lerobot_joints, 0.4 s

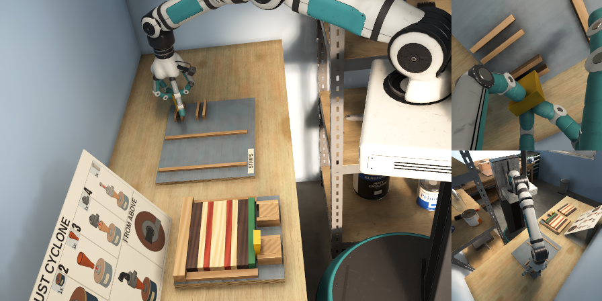R joints 15 68 50 0 61 -30, 755 -186 89, 0 0 -100, 97 25 0, 15, tips 0 -16 132, 99 -32 140, 8 12 132, -9 13 132, -100 -32 140. Torso joints 715. Base. Camera 116 982 985, 30 -69 -66, -95 -28 -14
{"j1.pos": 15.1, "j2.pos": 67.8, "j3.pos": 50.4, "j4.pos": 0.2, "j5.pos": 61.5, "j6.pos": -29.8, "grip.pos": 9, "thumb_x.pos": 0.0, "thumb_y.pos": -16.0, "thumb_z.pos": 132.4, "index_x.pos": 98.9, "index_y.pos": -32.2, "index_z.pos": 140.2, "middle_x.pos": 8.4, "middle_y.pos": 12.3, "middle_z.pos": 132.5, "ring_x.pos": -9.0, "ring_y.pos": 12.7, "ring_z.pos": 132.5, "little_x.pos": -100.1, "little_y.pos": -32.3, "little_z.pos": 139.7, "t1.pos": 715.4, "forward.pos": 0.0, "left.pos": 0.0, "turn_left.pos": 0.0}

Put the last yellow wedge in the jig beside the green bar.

{"j1.pos": 10.4, "j2.pos": 52.5, "j3.pos": 77.2, "j4.pos": -1.5, "j5.pos": 48.9, "j6.pos": -24.0, "grip.pos": 0, "thumb_x.pos": 0.0, "thumb_y.pos": -13.5, "thumb_z.pos": 131.1, "index_x.pos": 99.3, "index_y.pos": -32.0, "index_z.pos": 139.7, "middle_x.pos": 7.8, "middle_y.pos": 9.6, "middle_z.pos": 131.2, "ring_x.pos": -8.3, "ring_y.pos": 11.1, "ring_z.pos": 131.3, "little_x.pos": -100.5, "little_y.pos": -32.6, "little_z.pos": 139.3, "t1.pos": 715.3, "forward.pos": 0.0, "left.pos": -0.1, "turn_left.pos": 0.0}
